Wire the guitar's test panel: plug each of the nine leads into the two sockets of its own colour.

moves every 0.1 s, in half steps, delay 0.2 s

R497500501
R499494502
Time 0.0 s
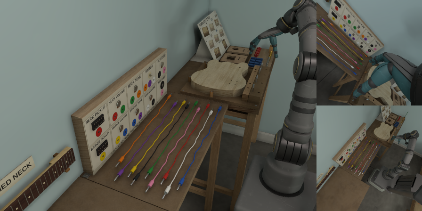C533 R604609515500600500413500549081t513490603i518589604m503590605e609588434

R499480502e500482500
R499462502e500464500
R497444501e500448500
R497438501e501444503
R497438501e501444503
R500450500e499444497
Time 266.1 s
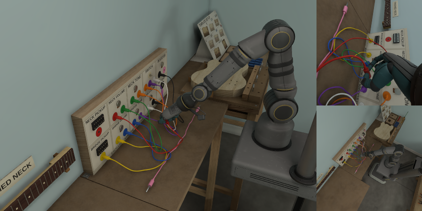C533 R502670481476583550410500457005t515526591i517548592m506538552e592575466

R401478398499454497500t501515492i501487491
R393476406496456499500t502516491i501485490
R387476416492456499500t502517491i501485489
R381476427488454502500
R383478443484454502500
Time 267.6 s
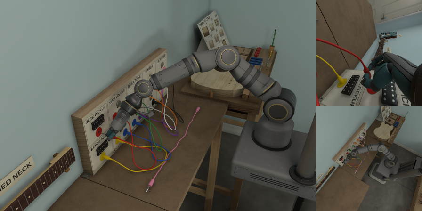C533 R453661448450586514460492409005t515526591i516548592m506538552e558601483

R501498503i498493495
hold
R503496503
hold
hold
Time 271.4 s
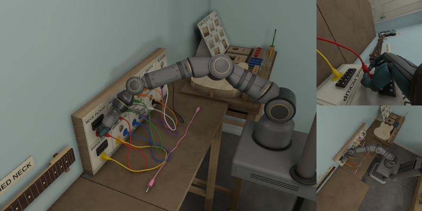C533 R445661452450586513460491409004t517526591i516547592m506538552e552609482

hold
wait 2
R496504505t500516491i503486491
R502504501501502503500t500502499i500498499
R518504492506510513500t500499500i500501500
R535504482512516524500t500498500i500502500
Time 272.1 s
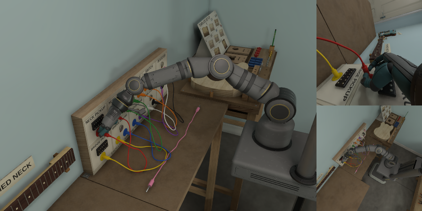C533 R445661452450586513460491409004t517526591i515547592m506538552e552609482

R553504474517522533500t500497500i500503500
R558500474518522535500t501497500i500503500
R545498484514516525500t500496499i500506500m500499503
R526498495507510514500t498500499m500498506
Rt498502499i499503499m500498506
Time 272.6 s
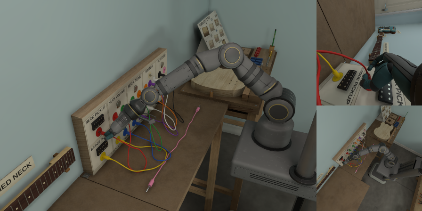C533 R453661448438573528451491414011t517522591i515551592m506538553e562595479

R504500501t498503500m500499506
Rm500500504
Rm500501503
Rt500505500i501495500m500501502
R499498502
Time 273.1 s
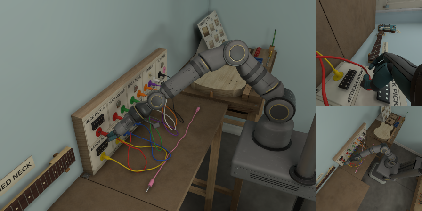C533 R454661448437571530449491414009t515524591i515554591m506536561e563593477

hold
Ri500495500
Ri500495501
R499498502t499501500
Rt500503500i501495500
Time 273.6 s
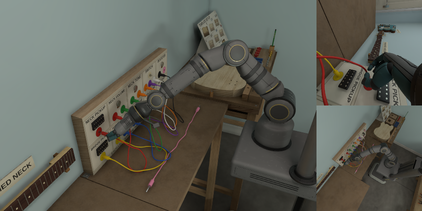C533 R454661448437571530449491414001t515528591i515547592m506537562e563593477

R499500504t500504500
R496500505t500505500
R491500507t500505499i501495498
R486498507t500505499
R483498510t500503498i500496498
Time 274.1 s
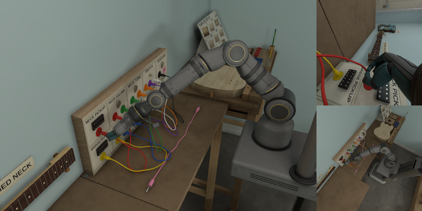C533 R453661448437571530449491414000t515532591i516544592m506537562e562594477

R480500512t501507496i501492495m500500498
R480500513502500501500t501511493i502489492m500500497
R477500515
R474500516t501512494m500500497
R471500519
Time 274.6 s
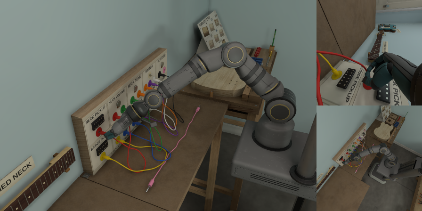C533 R451661449437571530449492414000t515531590i516543591m506537560e561595477

R470500520m500500497
R471500519
R474500516m500500497
R474500517499500502500
Rm500500498
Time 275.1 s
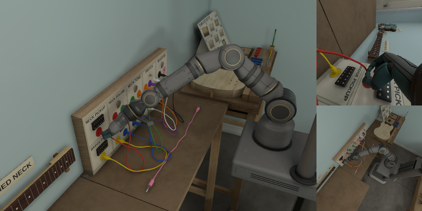C533 R448661450437571530450492414000t515531589i516542591m506537556e559598478

Rm500500498
hold
Rm500501498
hold
R478498517i502491495
R491498512t500506499i501498498m500500502
R502498505t498495502i498512501m499499505
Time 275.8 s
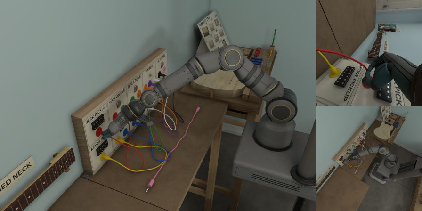C533 R448661450437571530450491414000t516530588i516542590m506538552e558598478

R505500504t498486502i497521501m499499507
Rt496483503i497522502
Rt497484503i498514501m500500505
R504496500t499493500i499505500m500500504
R504490500t500498499
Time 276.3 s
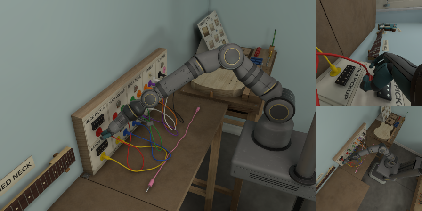C533 R448661450436571530449491414022t513516591i514563591m505537560e560597478

R507482499t500501499
R512472498
R518462498
R526458500
R535460503500502500500
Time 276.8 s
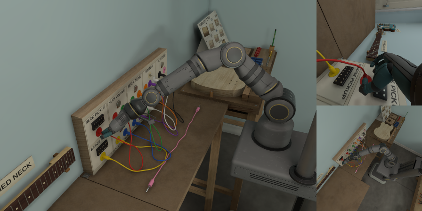C533 R450657450436571530450491414024t513514590i513564591m505537563e562594478

R546472514501510498500
R557484529499520497500
R572498550499528497500
R584508570499534497500
R595516585497536497500
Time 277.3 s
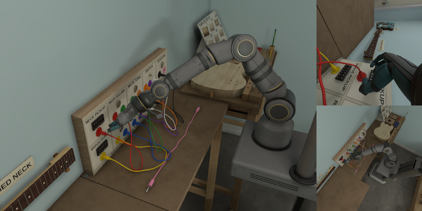C533 R460652453439571535443491419024t513514590i513564591m505537563e571586475

R599522593497538497500
R598526599498538495500
R596528599498540495500
R595530602498542495500
R592530603496544494500
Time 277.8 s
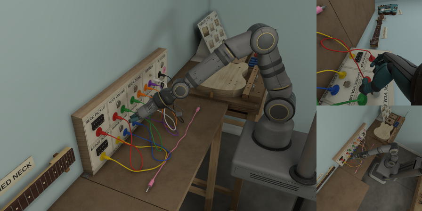C533 R477656469450573547425492434024t513514590i513564591m505537563e583579471

R589532606496546494500
R586532608495546496500
R584534609495548496500
R581534610496548494500
R580534612496548494500
